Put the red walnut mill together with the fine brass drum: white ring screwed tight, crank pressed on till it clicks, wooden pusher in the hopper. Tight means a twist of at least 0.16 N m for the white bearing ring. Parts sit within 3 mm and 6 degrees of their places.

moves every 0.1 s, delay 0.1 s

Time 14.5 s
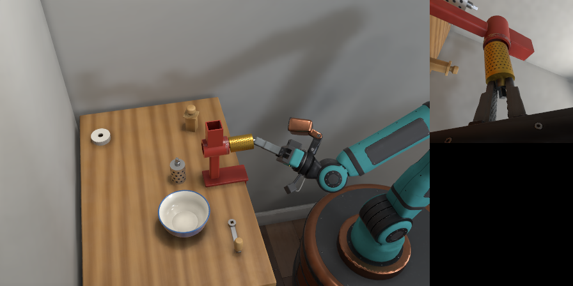C547 R528743478409471530502425434014

R499496497
R499496498
R498497499500499501500
R495500500499497503500
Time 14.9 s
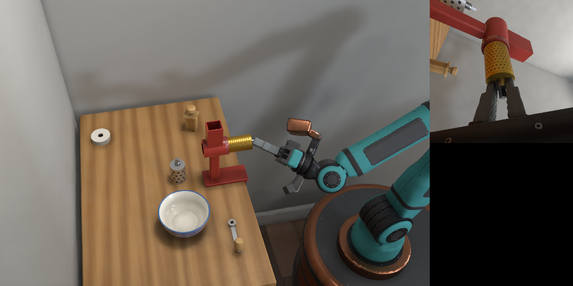C547 R527742477409471530502425434014

R493502501499496504500
hold
hold
hold
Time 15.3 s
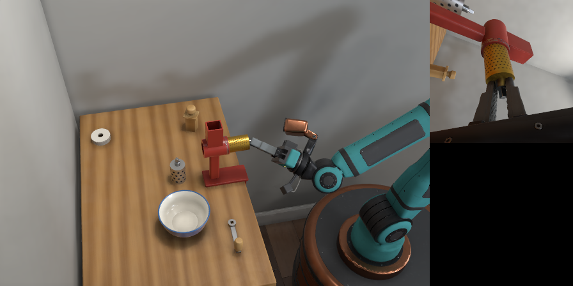C547 R525743477409468527506425434014

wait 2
R497500501500499502500
R492501501499497504500
R483502500499496505500
R476503498499496505500
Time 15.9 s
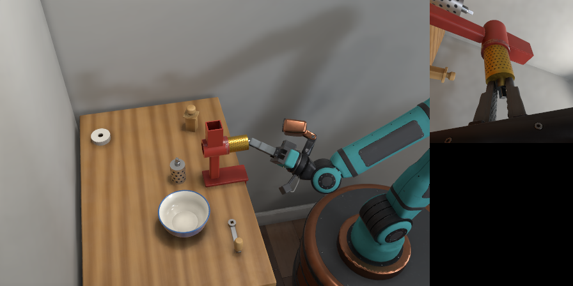C547 R525743477409467527508425435014

R469502496
R467501495
R472499495
R480499497
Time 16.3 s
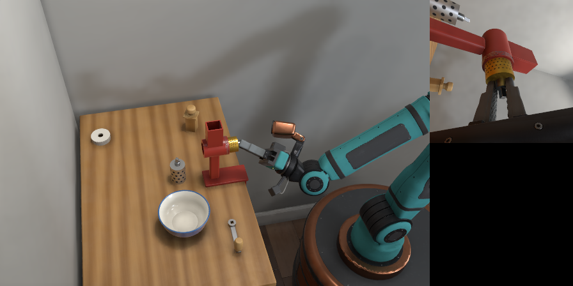C547 R516744476410463524514425436014

R489499498
hold
hold
hold
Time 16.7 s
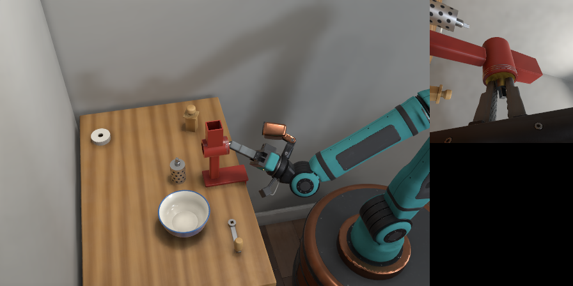C547 R511744475410463524514425436014

hold
R501499500500500500510
R501499500500500500508
hold
hold
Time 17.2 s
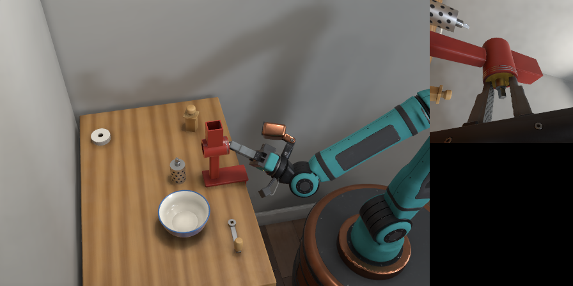C547 R511744475410463524514425436022

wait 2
R507501499
R512501499
R518495500503500498500
R519484504507500494500
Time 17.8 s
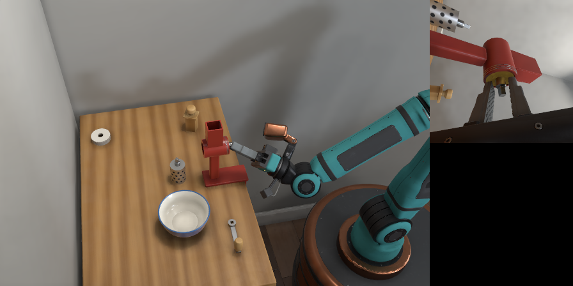C547 R513745475410463524514425436022

R512466510514499488500
R502449516521499483540
R490438518528498478540
R482436517533497475540
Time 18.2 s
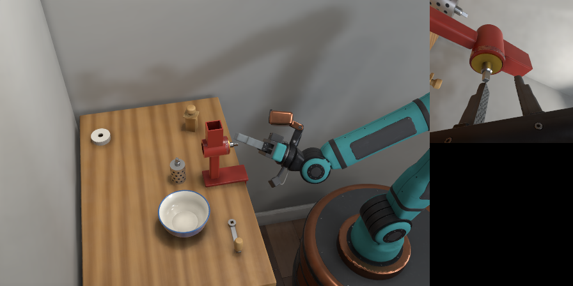C547 R515735478406471518506434426050

R472445516537496473521
R465454514538494472500
R456466514538493471500
R449477515538491471500
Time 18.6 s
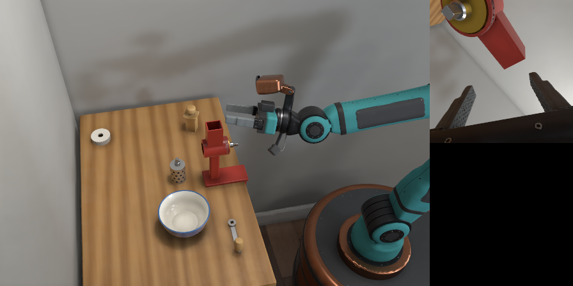C547 R506719482400494507495466406082

R443487516537489471500
R439496517536488471500
R436504519535486472500
R433511520534484472500
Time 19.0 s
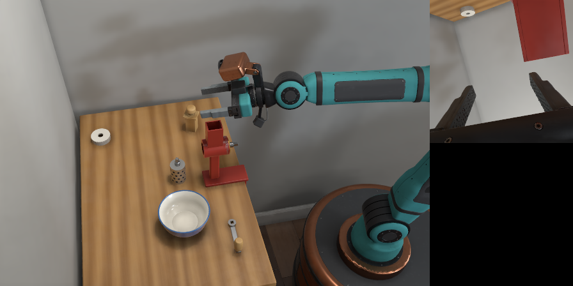C547 R489715487403523500501505400082

R431518522532482472500
R429525523531480472500
R429531524529479472500
R429536525528477473500
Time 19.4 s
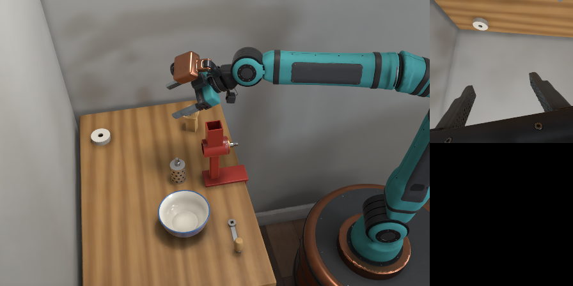C547 R465722494417555495530537412082

R431540525526476473500
R433543524524474474500
R435546523523473474500
R437548523521472474500
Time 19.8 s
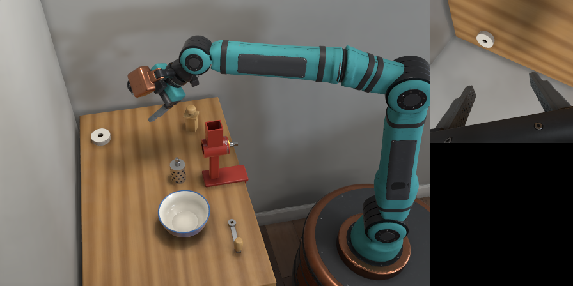C547 R444735501437578494562545436082

R440550522520470474500
R443551521518469474500
R447551519516468474500
R452549517514468475500
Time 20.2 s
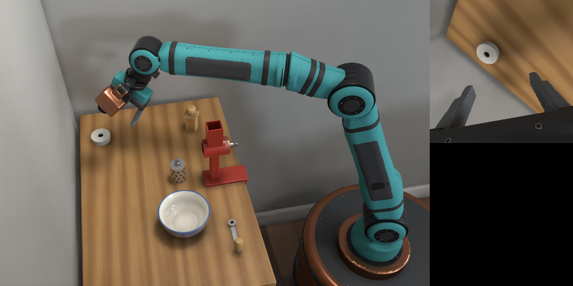C547 R427748507459591495586536464082

R457548515512468475500
R462545514510468475500
R471538511507472478500
R479529508505478482500
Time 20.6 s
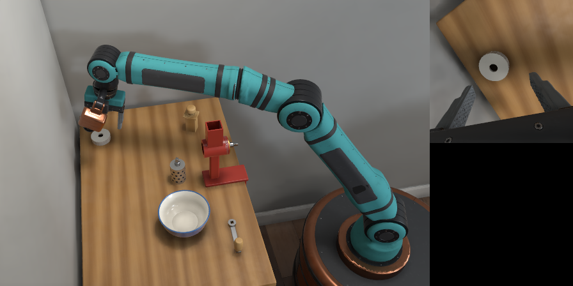C547 R414763512486599498599514500082

R489518505503486488500
hold
hold
R501499500500499499500
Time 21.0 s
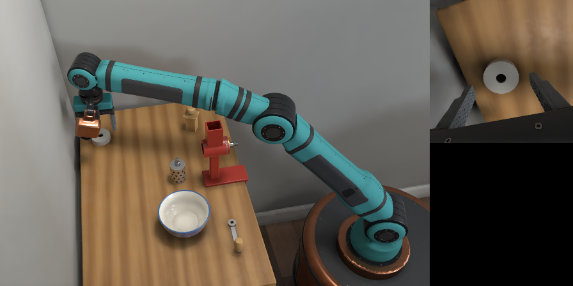C547 R409770514500600500599500516082

hold
hold
R501504499
R501510499
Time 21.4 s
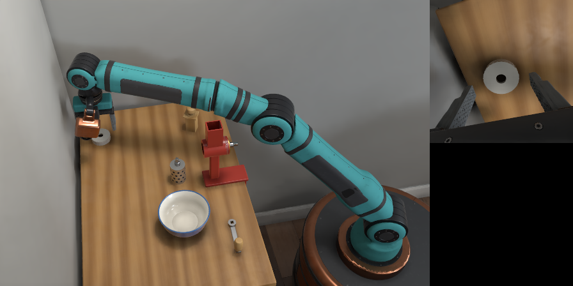C547 R409770514500600500599500516082

R501518499
R501522499
R501521500
R501515500
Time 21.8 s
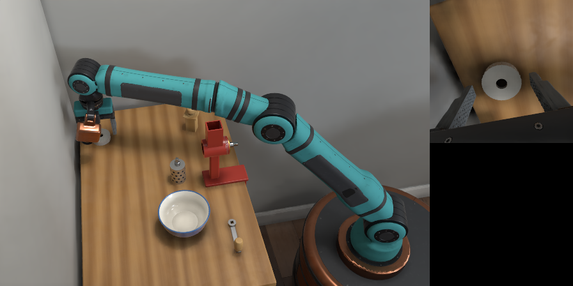C547 R409775514500600500599500516082

R501508500
hold
hold
R501499499500500500471
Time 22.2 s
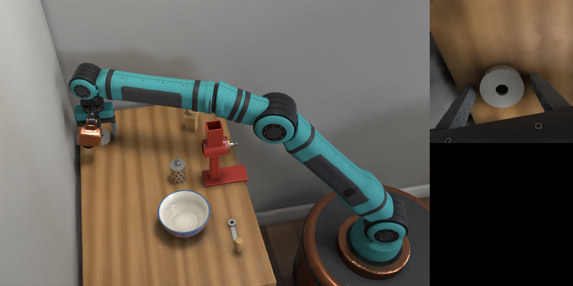C547 R409779514500600500599500516082

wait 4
R502498500500500500493
hold
R502498500500500500504
hold
hold
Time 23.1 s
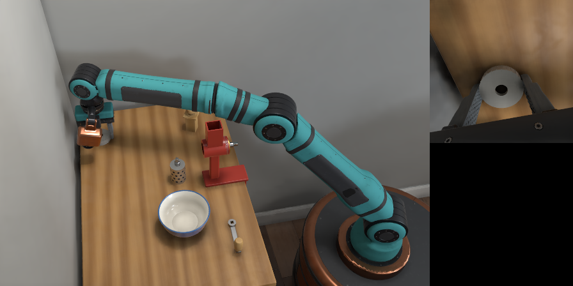C547 R409779513500600500599500516058

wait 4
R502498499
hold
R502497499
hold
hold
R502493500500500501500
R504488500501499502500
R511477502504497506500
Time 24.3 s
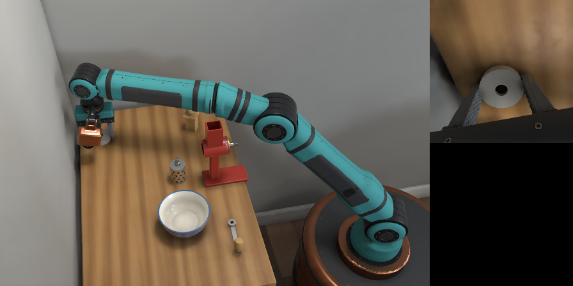C547 R409778513500600500599500516058

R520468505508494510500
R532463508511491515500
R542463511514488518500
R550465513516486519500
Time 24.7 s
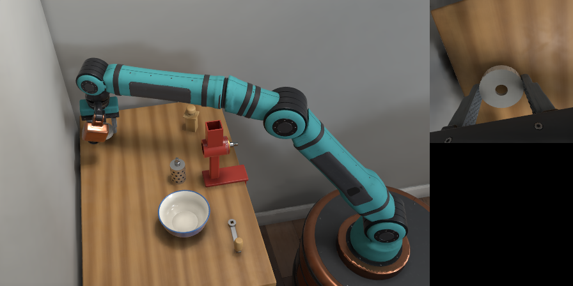C547 R415770515490599507597508523059

R558466514517485520500
R564466514518484520500
R570465513518483520500
R574465511518483519500
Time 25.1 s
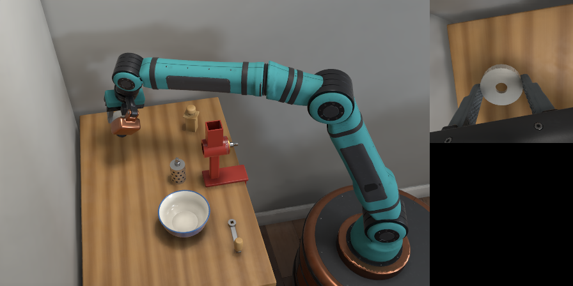C547 R432760519468592521589522540058

R577466508518483518500
R579468505519484518500
R580470501519484517500
R581472496519484517500
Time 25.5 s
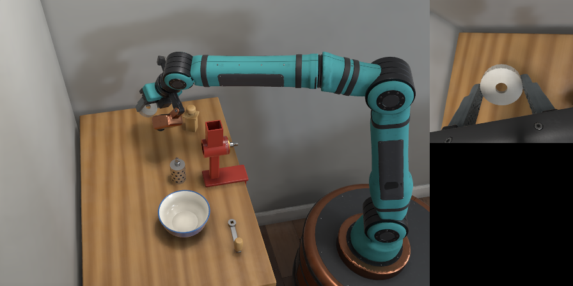C547 R451751522449581529577528557058

R581474491518483517500
R581477487519482517500
R580481482519482518500
R580484476520481518500
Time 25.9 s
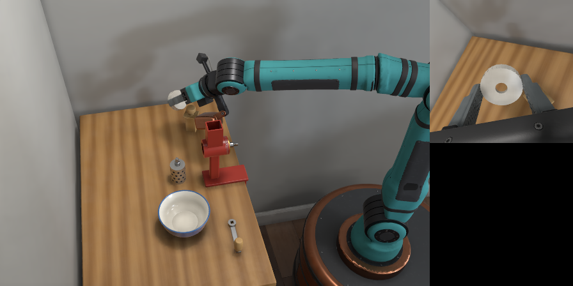C547 R475743521430563532560528575058

R578489470520480519500
R576492464521479519500
R572497457522477520500
R566501450522475520500
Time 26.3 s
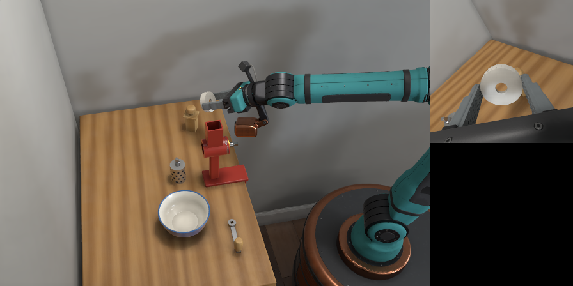C547 R499739513413541528538520590058

R555505444522473520500
R544509440521473519500
R529511436520472518500
R518513436518473517500
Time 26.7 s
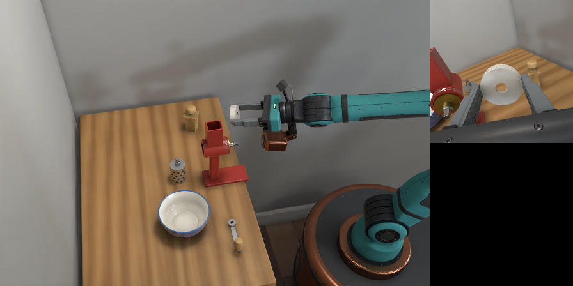C547 R518740495401515507507500600058

R507511445515476513500
R502509457511481510500
R499505474
R498502487503493503500
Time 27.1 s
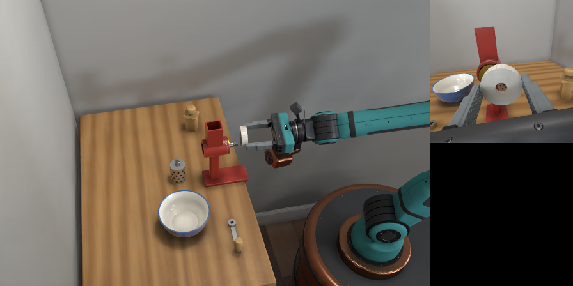C547 R521744479401502484484483597058

hold
hold
hold
hold
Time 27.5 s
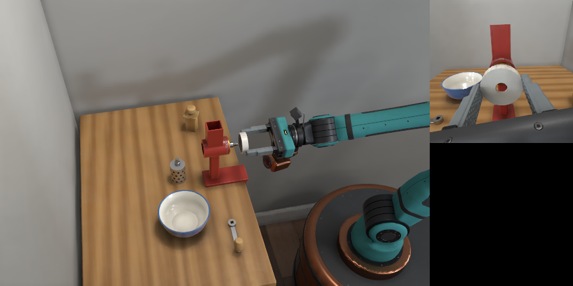C547 R521744477402500480480481596058

hold
hold
R500500501
R499500502
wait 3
